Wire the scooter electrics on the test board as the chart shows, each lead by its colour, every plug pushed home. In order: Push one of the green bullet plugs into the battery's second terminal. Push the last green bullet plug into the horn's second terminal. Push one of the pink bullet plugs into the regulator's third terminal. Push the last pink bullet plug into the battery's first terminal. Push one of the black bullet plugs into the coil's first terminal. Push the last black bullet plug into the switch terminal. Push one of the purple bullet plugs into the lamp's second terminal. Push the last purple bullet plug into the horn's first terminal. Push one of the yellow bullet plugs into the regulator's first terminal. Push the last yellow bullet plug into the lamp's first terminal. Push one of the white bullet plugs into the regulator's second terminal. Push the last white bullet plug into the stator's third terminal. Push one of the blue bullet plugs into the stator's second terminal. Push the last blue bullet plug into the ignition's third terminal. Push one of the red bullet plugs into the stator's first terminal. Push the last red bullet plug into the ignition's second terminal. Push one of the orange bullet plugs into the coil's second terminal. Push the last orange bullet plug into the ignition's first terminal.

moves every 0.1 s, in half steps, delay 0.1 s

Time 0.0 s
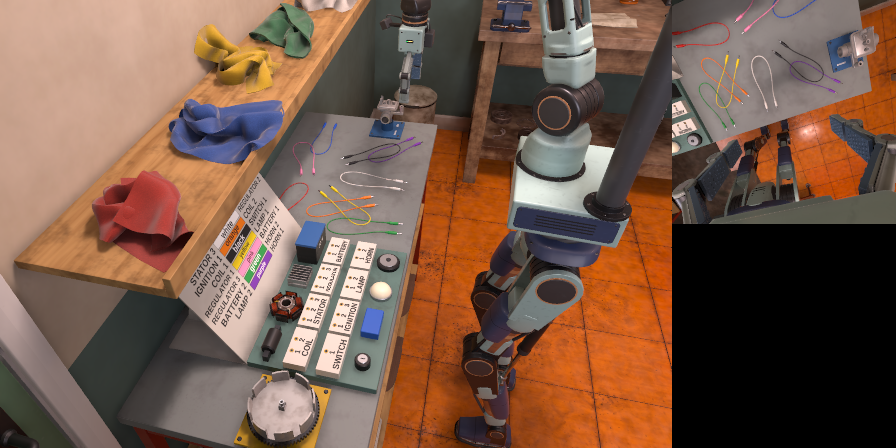C542 R545659565500600500531500595138e596545508

hold
R499510489500504497500
R495524473500508490460
R496546456498512483460
R500564442490514477460
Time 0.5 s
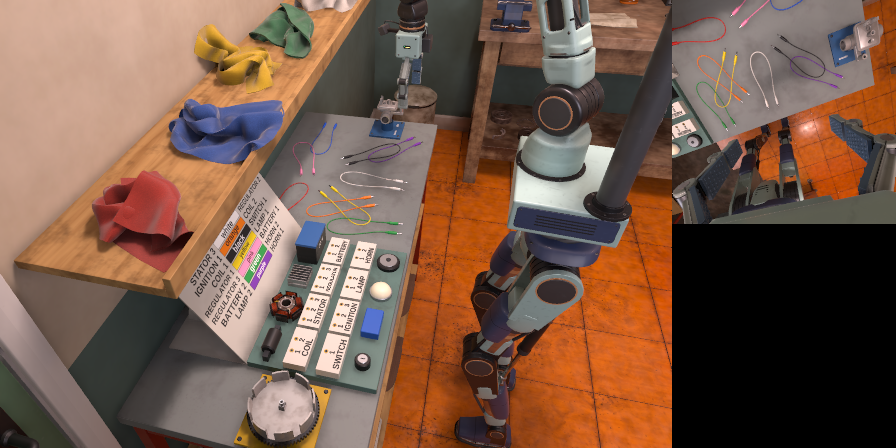C542 R544664560506600499536498593129e592546509

R505580432484514472460
R507590427478514467460
R512598420472514465460
R512598420469514465460
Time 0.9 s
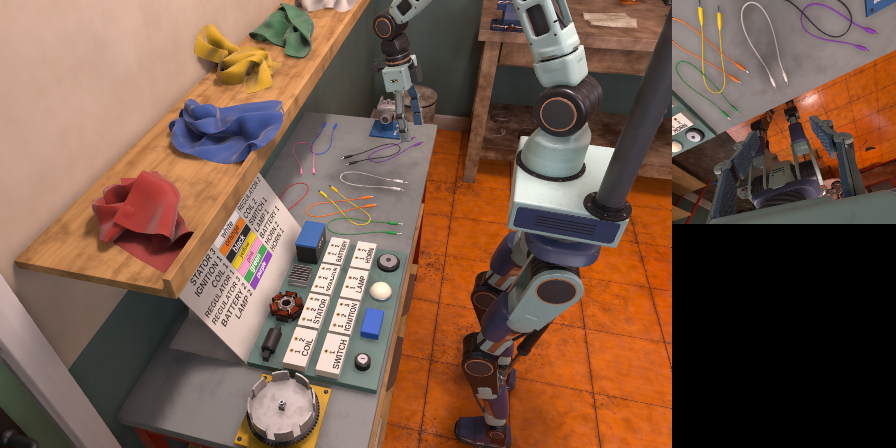C542 R546683544529594482546503589073e576556518

R511598422466514466467
R506598421464514464500
R500596419464514462500
R491590417465512460500
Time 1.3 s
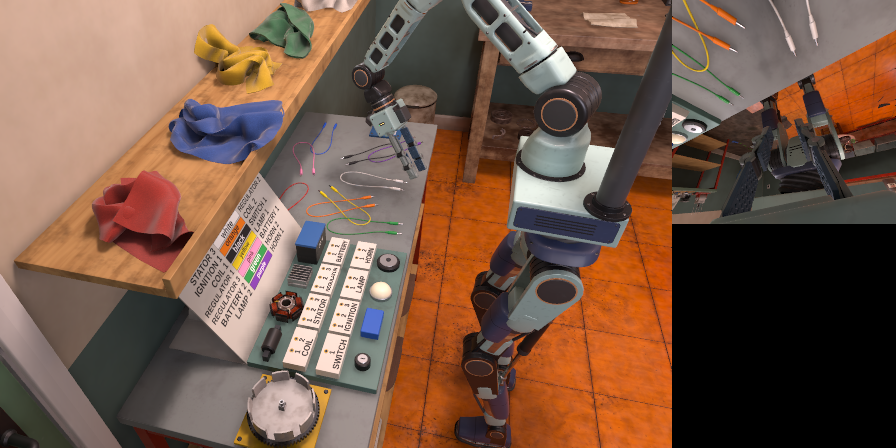C542 R548705527550574456557510582040e556581530

R469570417471504462500
R439546419478492463500
R412516428489480471500
R396492444499470482500
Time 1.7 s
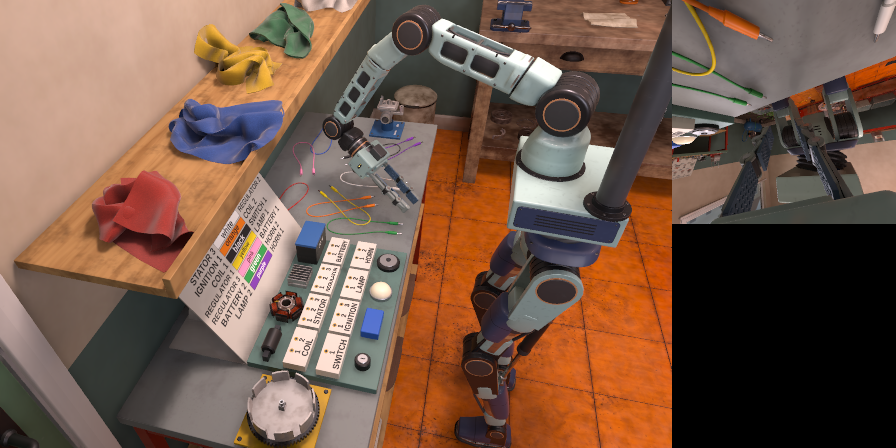C542 R536715510570550449555507583040e538612526

R404488463506468492500
R426504478511470499500
R456518488509478502500
R485526493
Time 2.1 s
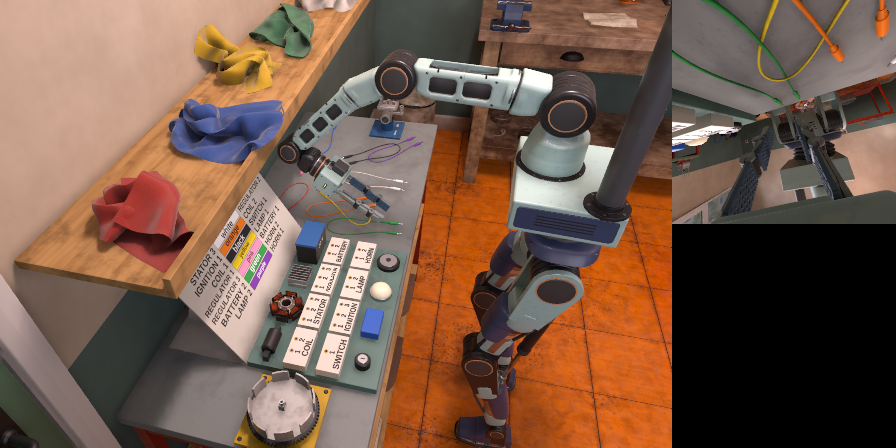C542 R520715503581549468537500593040e530626511

R498522499500498503500
hold
R500502500
hold
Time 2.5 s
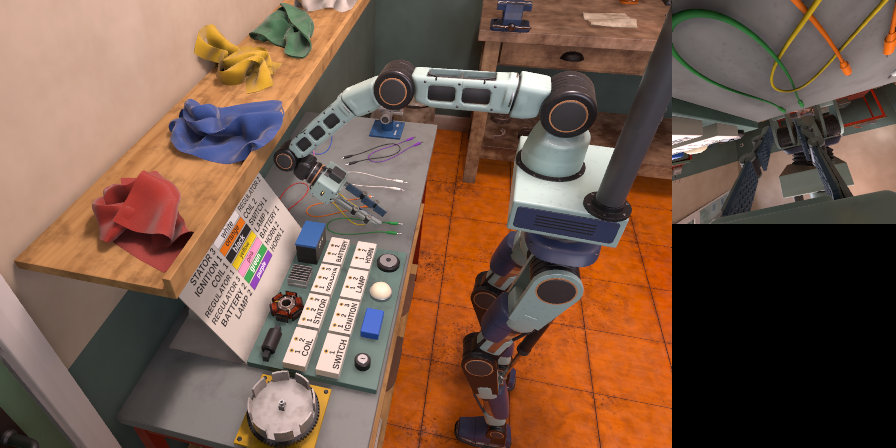C542 R519718503581550469536500593040e530629511

hold
R499500502500500500480
R500502500
R504506498
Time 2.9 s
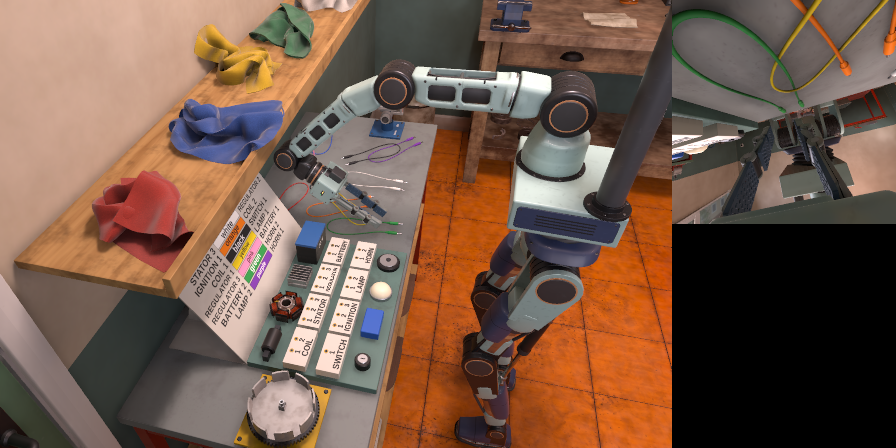C542 R519718503581550469536500593029e530629511

R507508495
R507508495
R505508497
R505508497
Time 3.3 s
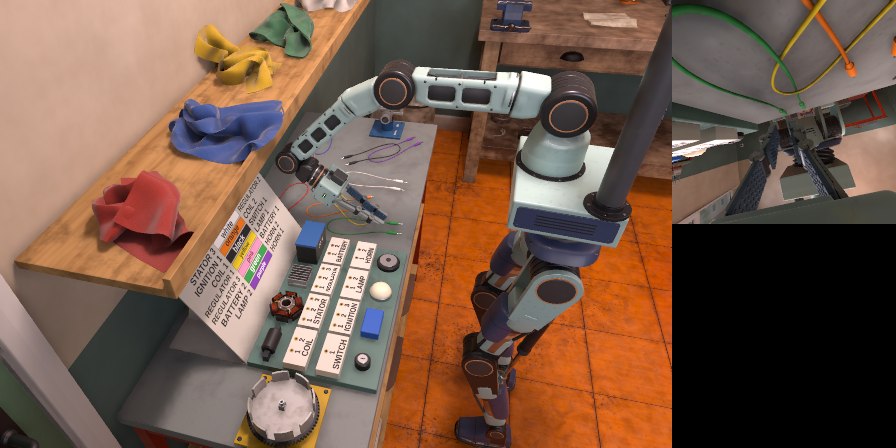C542 R521720502581550469536500593020e530629511

R507508495
R505508497
R506508499
R506508499
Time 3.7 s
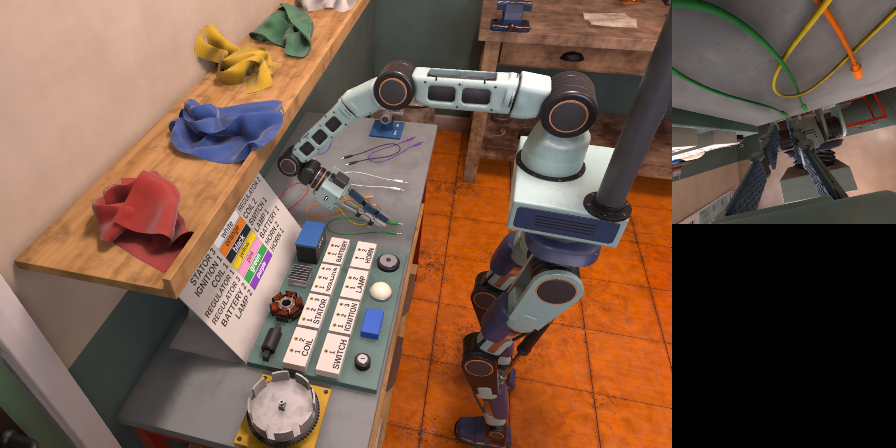C542 R522722502581550469536500593020e530629511

R506508499
R507508498
R507508498
R506508499
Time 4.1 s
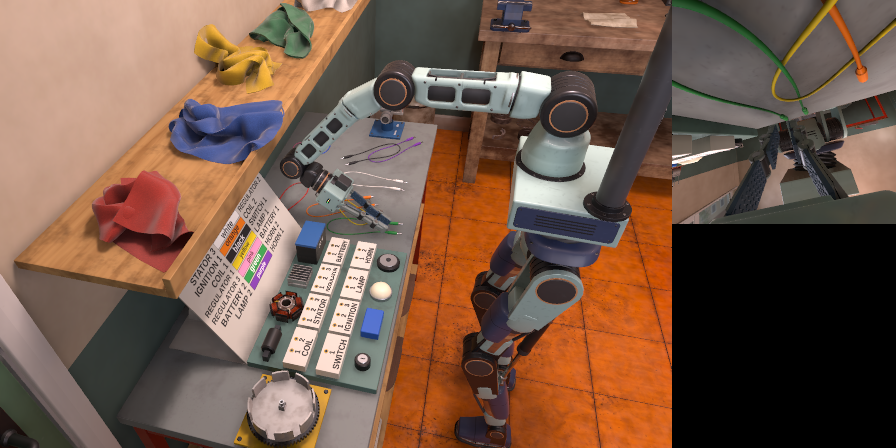C542 R524724501581550469536500593020e530629511

R506508499
R506508499
R506508499
R506508499
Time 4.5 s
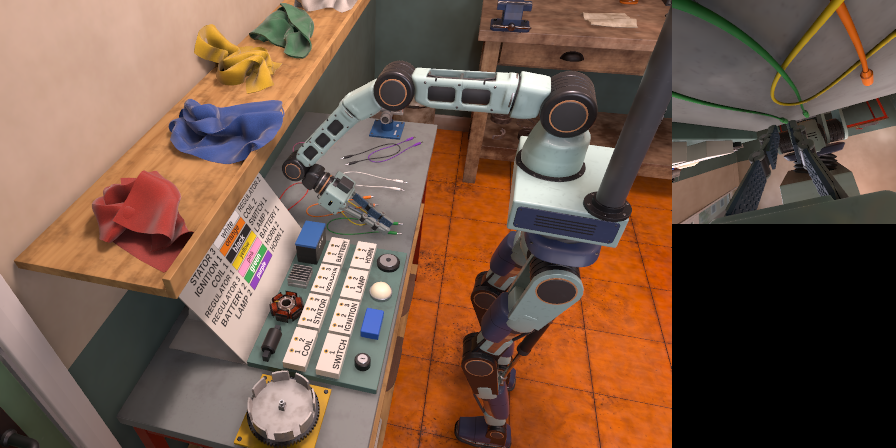C542 R525725501581550469536500593020e530629511

R506508499
R507508498
R508508499
R506508499
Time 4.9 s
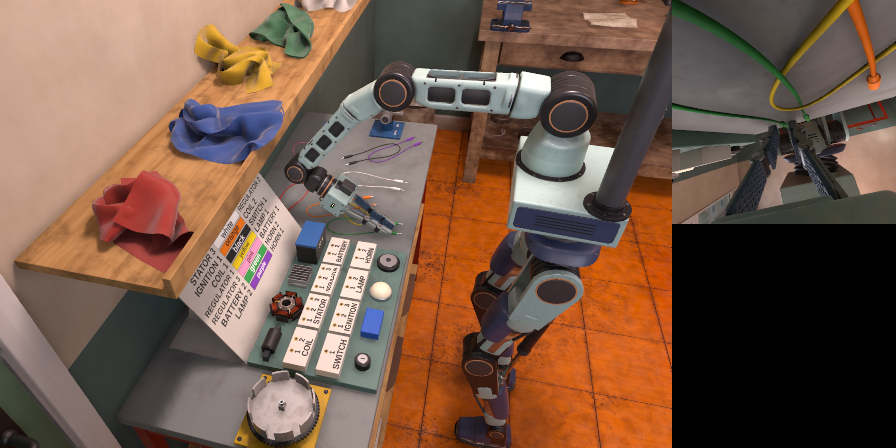C542 R526727501581550469536500593020e530630511

R506506499
R500500500
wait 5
R500502500500498500493
R500504500500498500490
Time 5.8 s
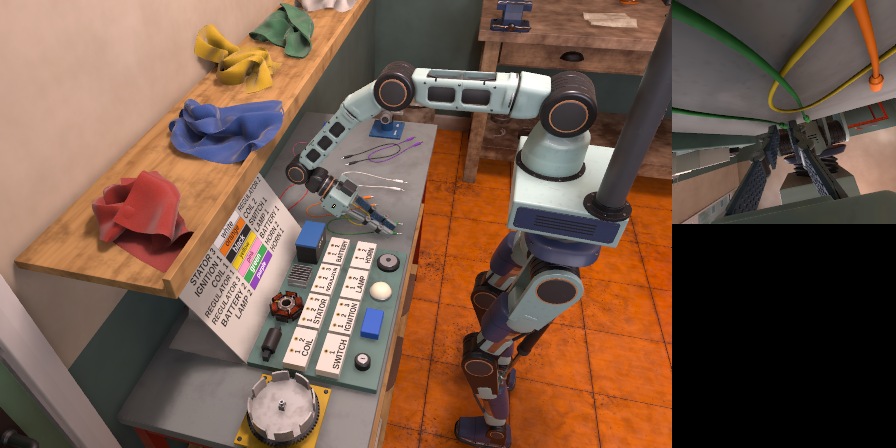C542 R527727501581550469536500593020e530630511

R500504500500500500490
R500504500502500501493
R500504500502500501495
R500504500500500500495
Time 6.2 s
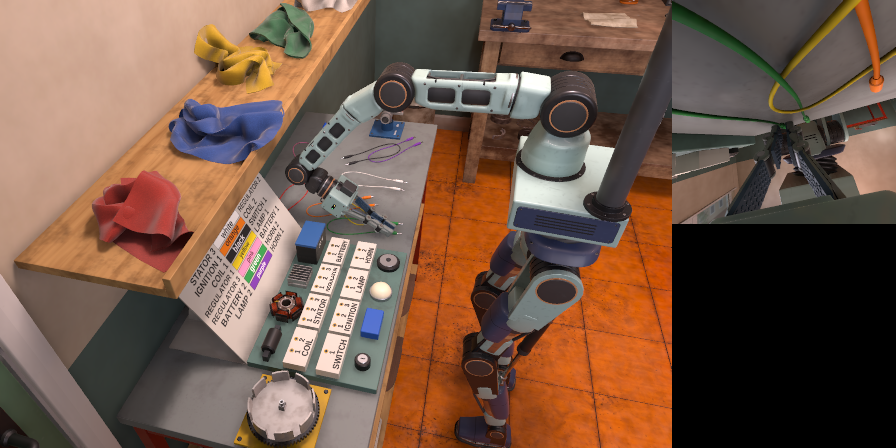C542 R527728501581550470535500594009e530630511

hold
hold
hold
R503484502502504504500
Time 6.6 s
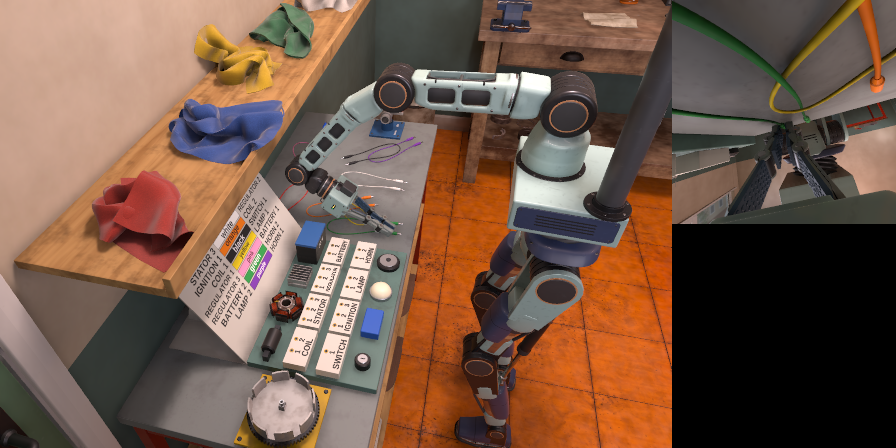C542 R527728501581549469535500594008e530630511

R508466506504510508500
R520456510505516514500
R531456512506522518500
R540454514513530525500
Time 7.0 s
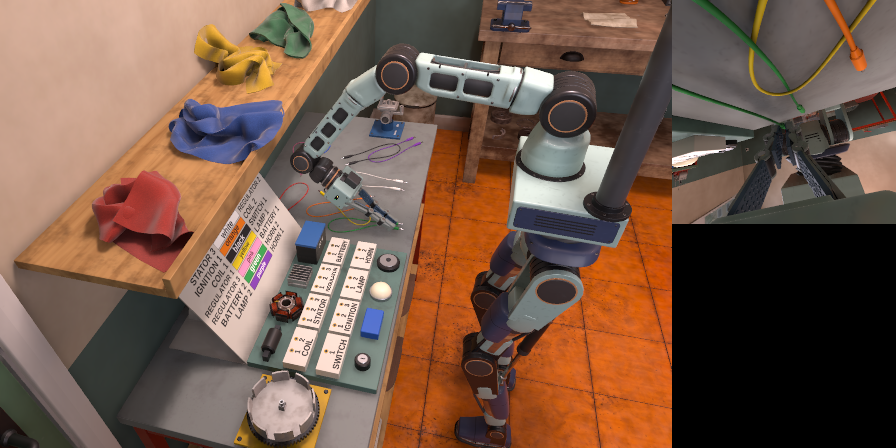C542 R530721502574556464543501590008e534611516

R542446515518534532500
R535434517524532534500
R521420519528528535500
R499404517534522532500
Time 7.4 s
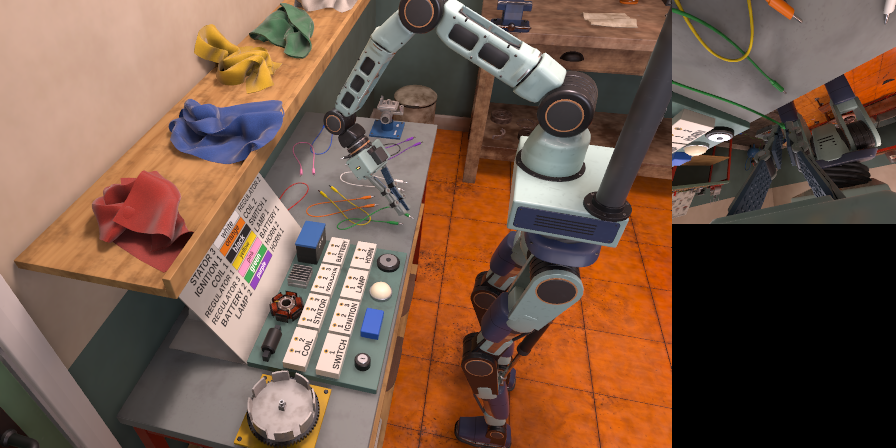C542 R537708506548577459563501577008e552576517

R482392516536514528500
R465386513536508523500
R455386508534504519500
R448390505532500515500
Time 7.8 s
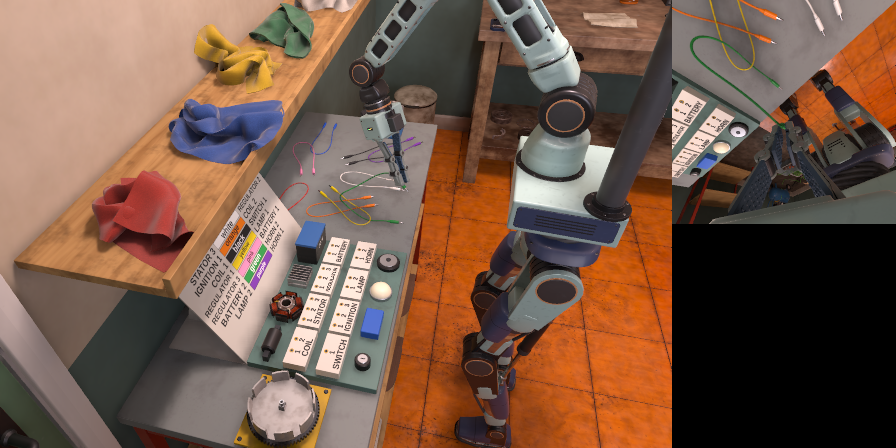C542 R533685509526594478571496570008e572553501

R440390501531496512500
R438390495530494511500
R439390487529494512500
R439392477529492512500
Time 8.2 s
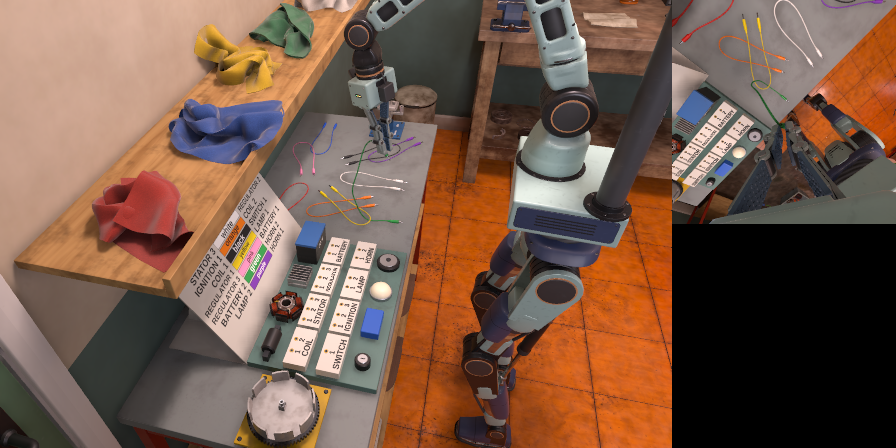C542 R520661509516599501570488570008e584546491

R442396467529492512500
R443400453527490514500
R449404439524486514500
R459412422520484516500
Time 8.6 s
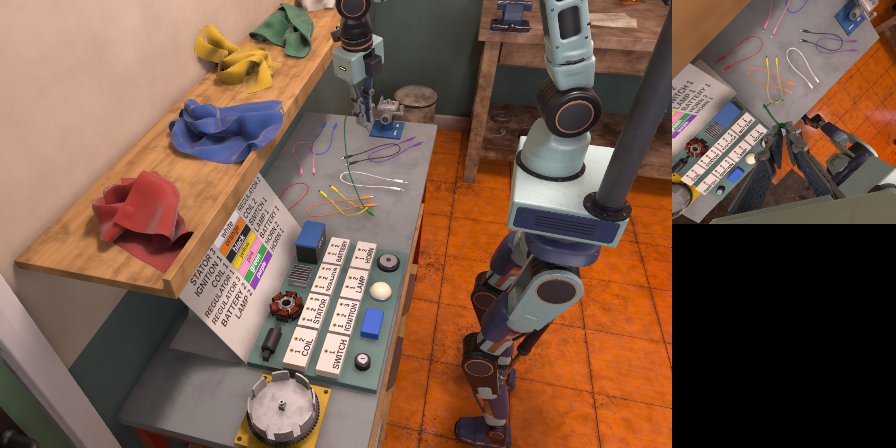C542 R508638500505598521567481572008e590544485

R468422408519484518500
R480438396515484517500
R492452387510482516500
R501466382507482513500
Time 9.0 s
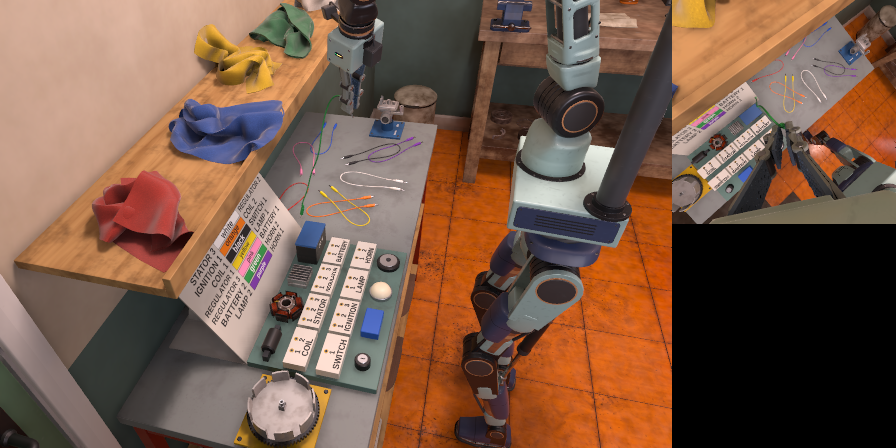C542 R503622479489594533561480577008e595542480

R511476379505482514500
R519488378500482513500
R527496379499482512500
R531504379497482510500
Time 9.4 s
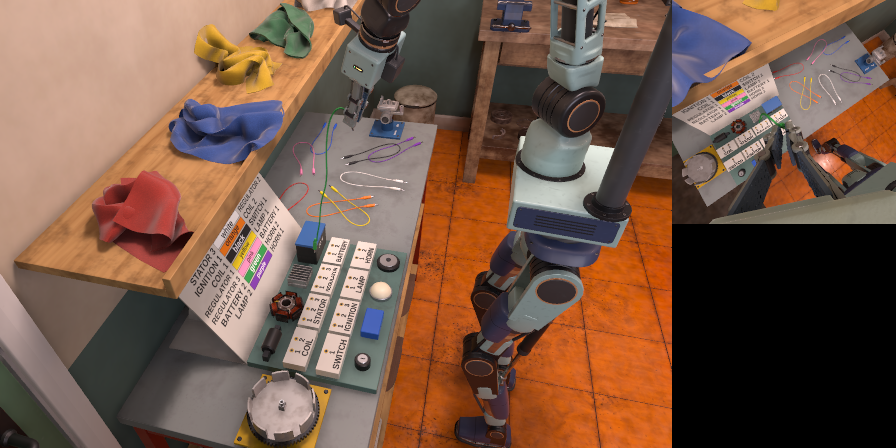C542 R506618453475591533551484584008e598542476

R534512379497482508500
R535516380495482506500
R539518383494484508500
R542522385492484507500
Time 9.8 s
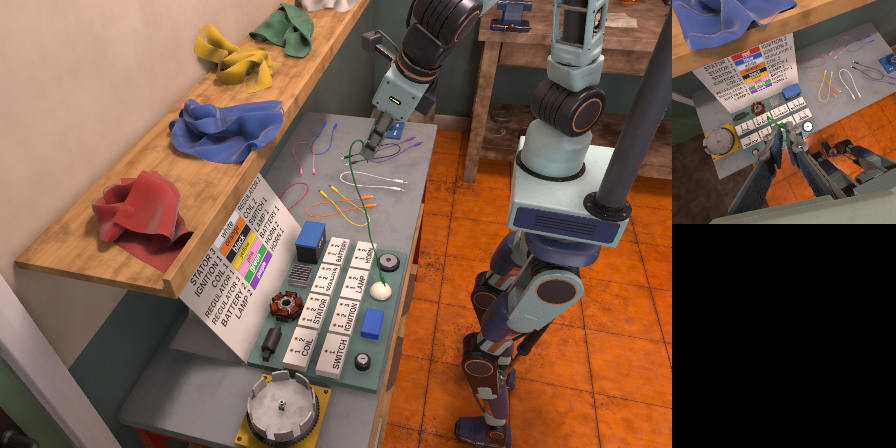C542 R514620427466590527541488590008e597543471

R546526383492484507500
R545526385491484505500
R545528391492484504500
R539526408492486504500
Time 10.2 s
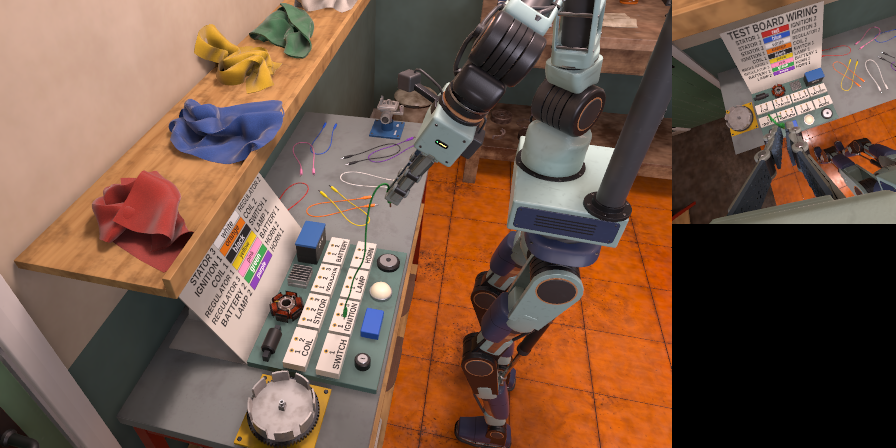C542 R524626402459589518531495595008e594545463

R531522428493490502500
R523514452494492501500
R515510468
R507504485497498500500
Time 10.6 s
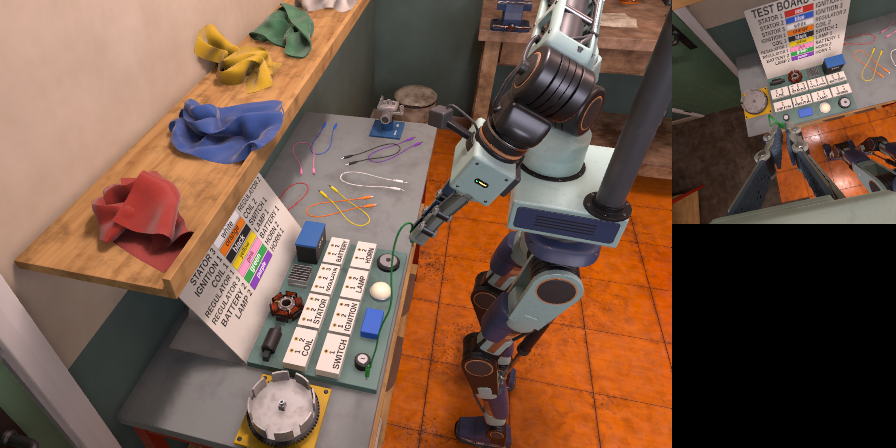C542 R531630388457589512524499597008e593547459

R502502494
hold
hold
hold
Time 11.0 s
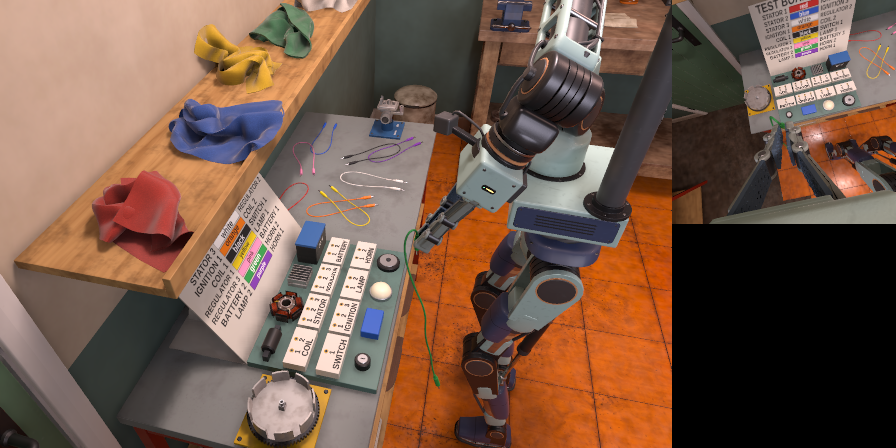C542 R531631387456589511523500597008e593547459

hold
B500498500
B500494501
B500490501
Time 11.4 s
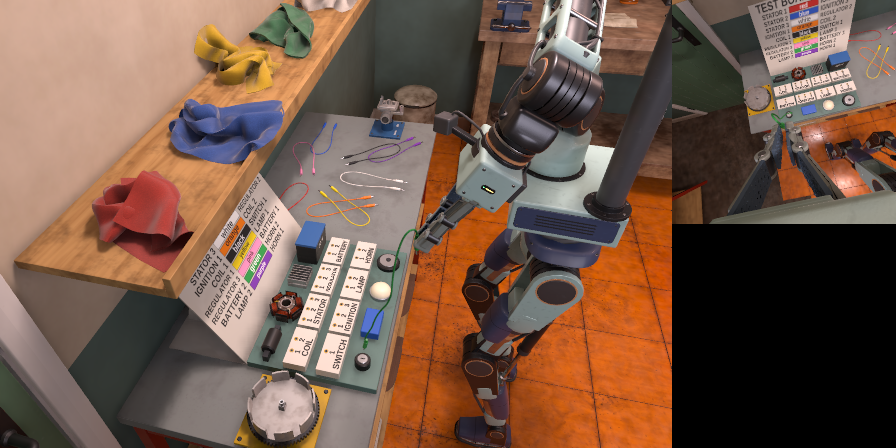C542 R531631387457589511524500597008e593547460

R500498503 B501487501
B501485501
B501482502
B501478502
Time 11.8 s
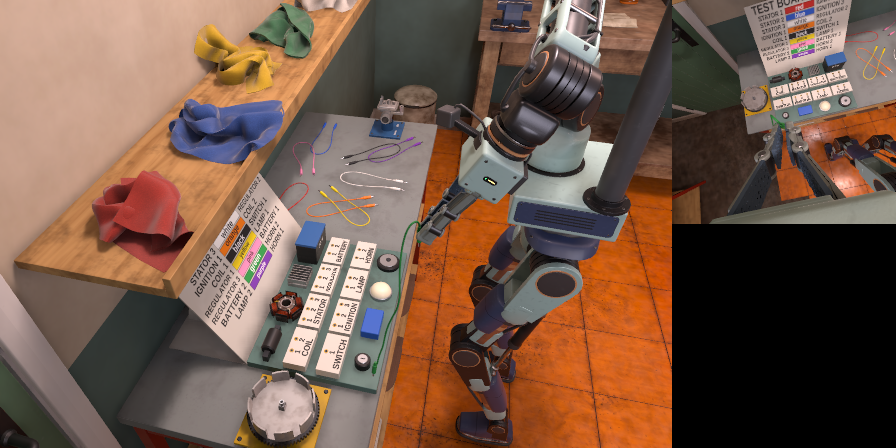C542 R533631393457589511523500597008e595547466

B501475503
B501473503
B501471503
B501468503
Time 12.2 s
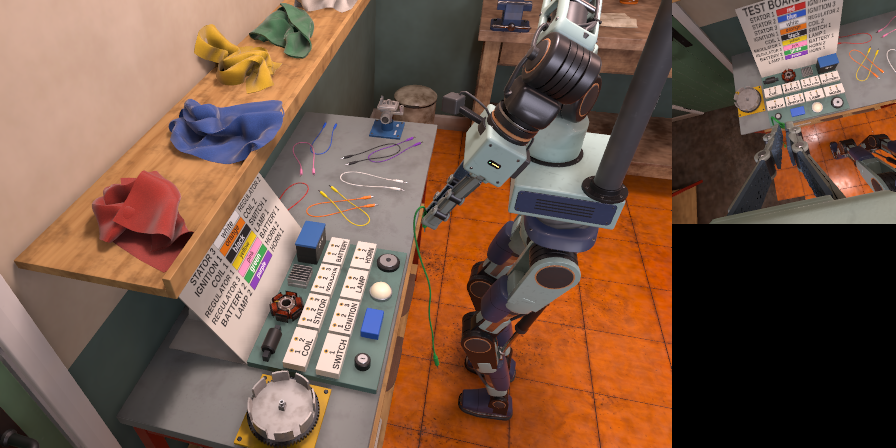C542 R537630402456589510522500597008e598547477

B501466503
B501465503
B501464504
B502463504
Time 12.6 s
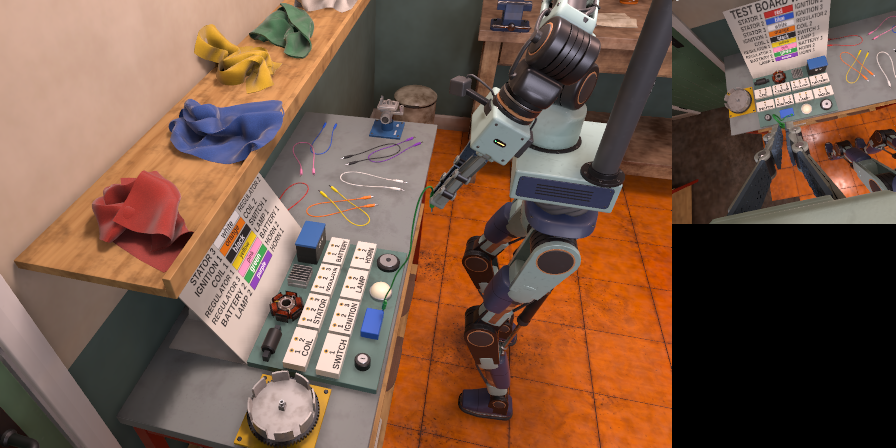C542 R542630416456589510521500598008e603547491

B502462504
B501461504
B501460504
B502460504
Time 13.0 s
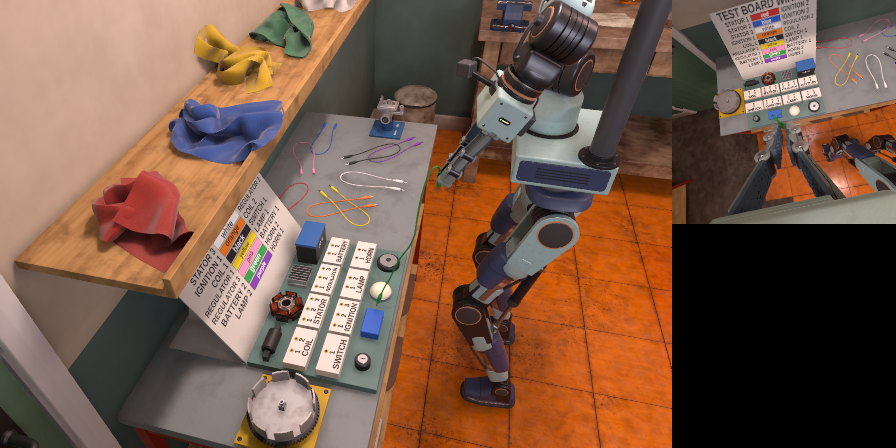C542 R548631431456589509520500598008e607547507

B502461504
B501462504
B501463504
B501464503
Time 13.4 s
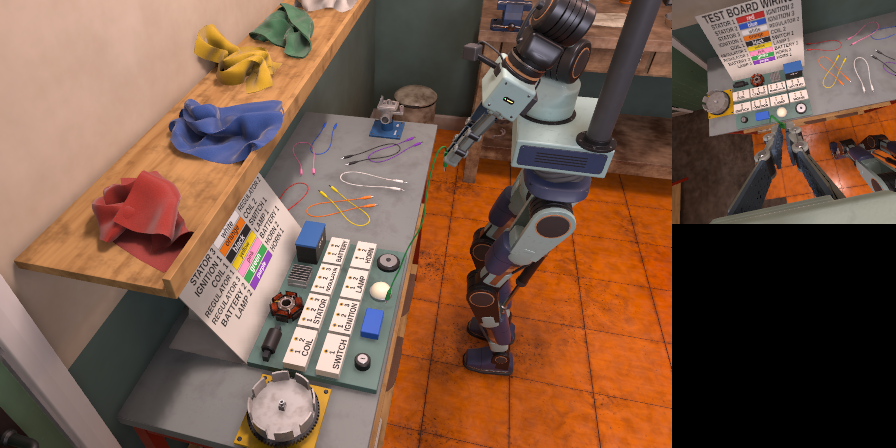C542 R553631446456589509519500598008e612547523

B502465503
B502466503
B501468503
B501471503
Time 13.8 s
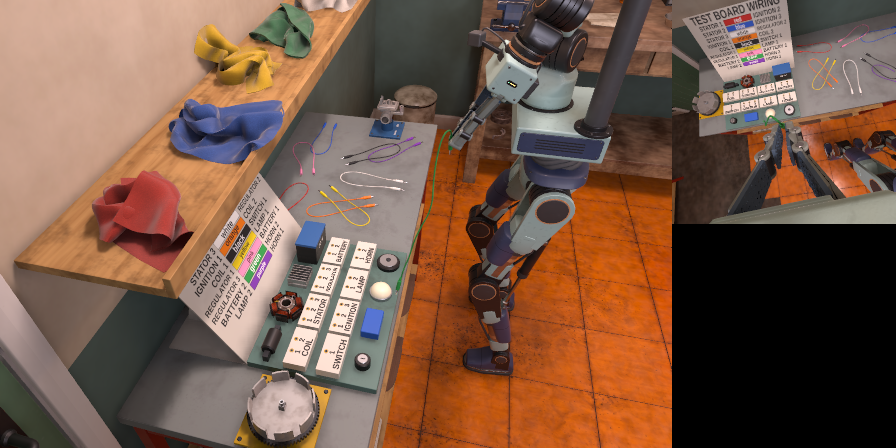C542 R557630460456589508518500598008e615547537

B501474503
B501476503
B501478502
B501482502
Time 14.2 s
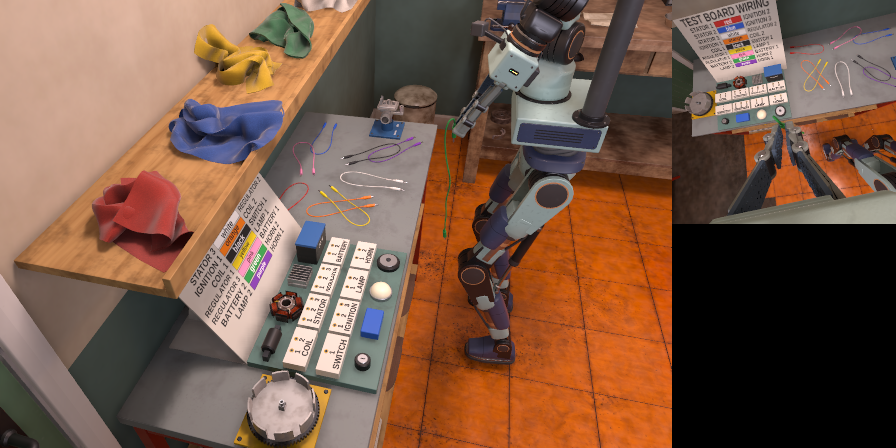C542 R561630470456589508517500599008e618547547

B500485501
B500488501
B500491501
B500495501
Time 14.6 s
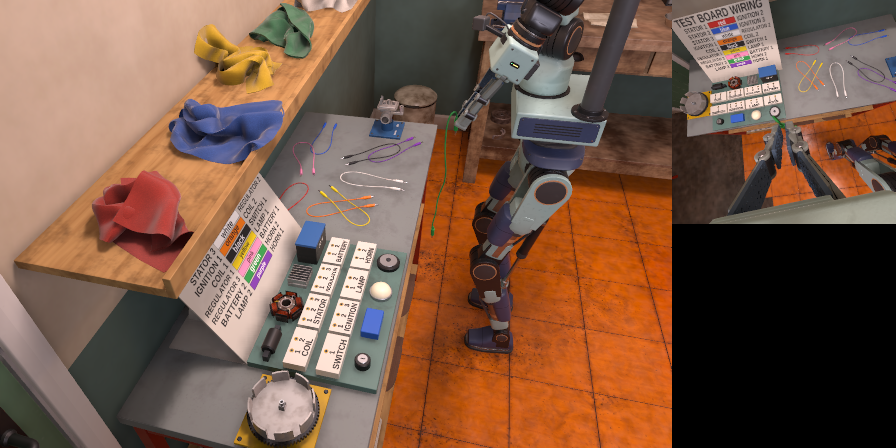C542 R562630476456589508517500599008e619547552

hold
hold
hold
hold
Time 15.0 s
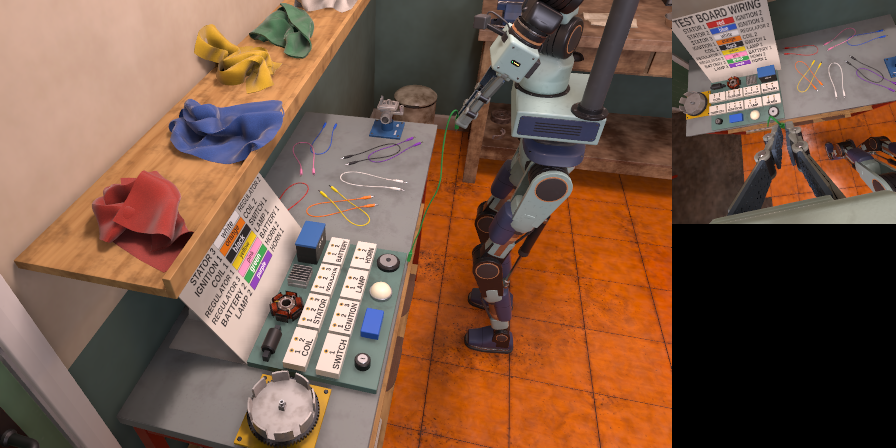C542 R563630477456589508517500599008e619547553

hold
hold
hold
hold
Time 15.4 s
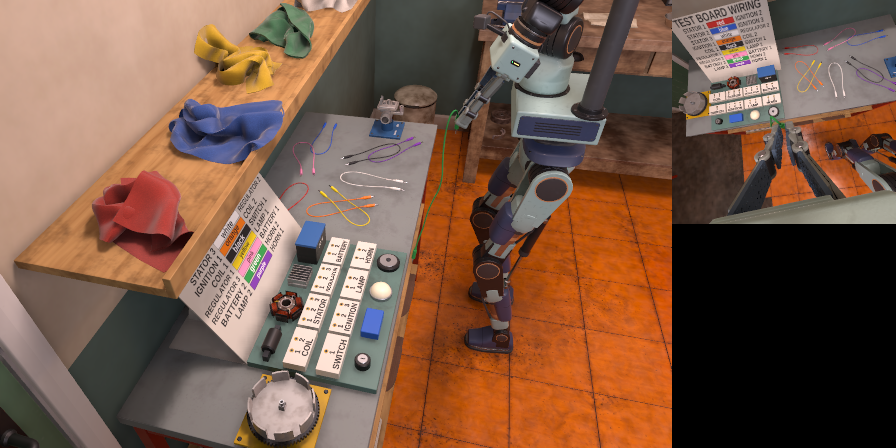C542 R563630477456589508517500599008e619547553

hold
hold
hold
hold
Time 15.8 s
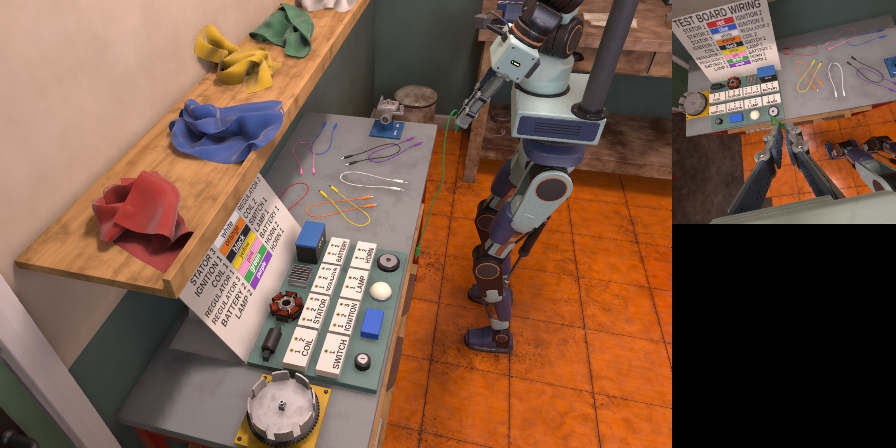C542 R563630477456589508517500599008e619547553

hold
hold
hold
hold
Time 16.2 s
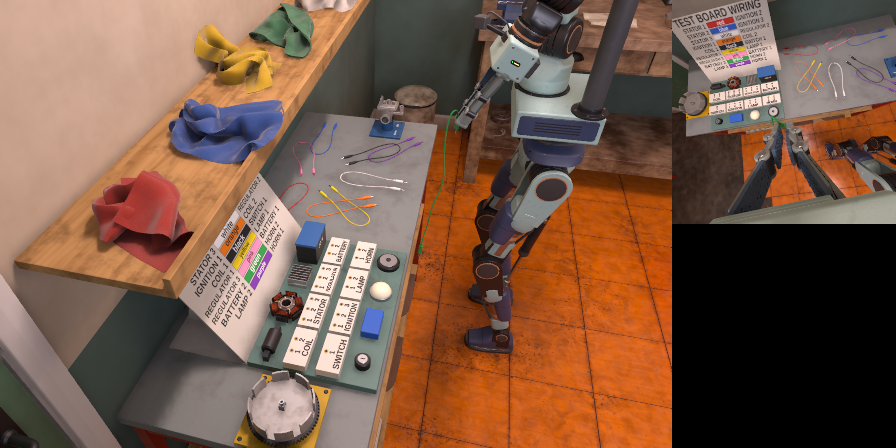C542 R563630477456589508517500599008e619547553

hold
hold
R502522501501502496500
R502548501505504491500
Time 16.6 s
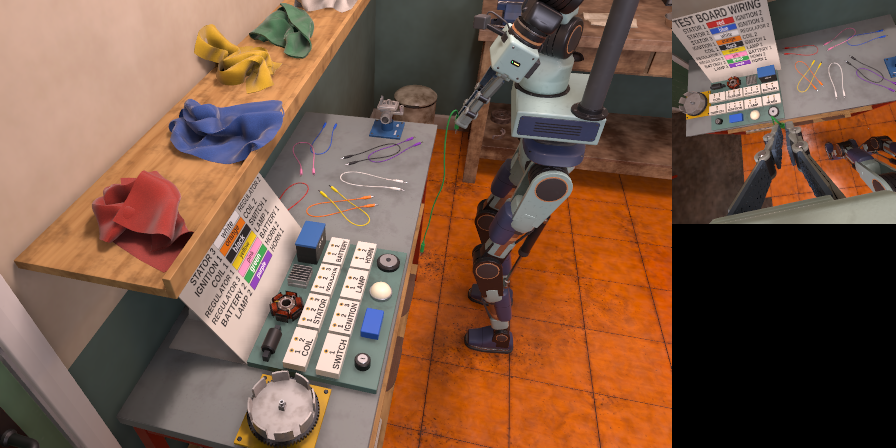C542 R563631477456590508517500599008e619547552

R496574502505504487500
R493590502506506482500
R485602503506506482500
R472608503508506483500
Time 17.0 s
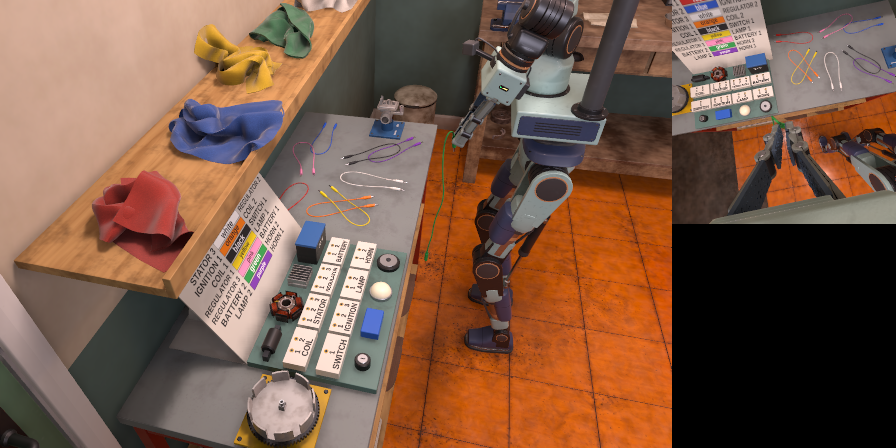C542 R562648477467593514521493598008e610553544

R456606504505506487500
R441600504503504492500
R422586505501502498500
R411572504499502502500
